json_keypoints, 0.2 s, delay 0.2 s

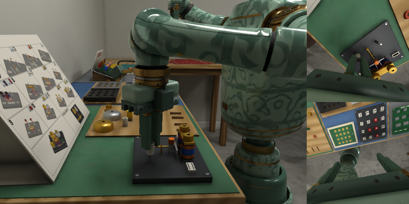R 332 -245 302, 0 0 -100, 0 -100 0, 110. L 465 437 55, 0 0 -100, -76 -65 0, 15. Base. Camera 488 893 266, -6 -96 -27, -100 6 1
{"right": {"points": [331.7, -244.9, 422.2, 331.6, -179.9, 302.2, 331.6, -309.9, 302.1]}, "left": {"points": [464.3, 437.7, 175.4, 451.3, 425.9, 55.4, 477.8, 448.4, 55.4]}, "base": [0.0, 0.0, 0.000]}

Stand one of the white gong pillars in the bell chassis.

{"right": {"points": [331.7, -244.9, 422.1, 331.7, -179.9, 302.1, 331.7, -309.9, 302.1]}, "left": {"points": [464.5, 437.7, 155.7, 453.2, 427.4, 35.7, 476.4, 447.0, 35.7]}, "base": [0.2, 0.0, 0.000]}
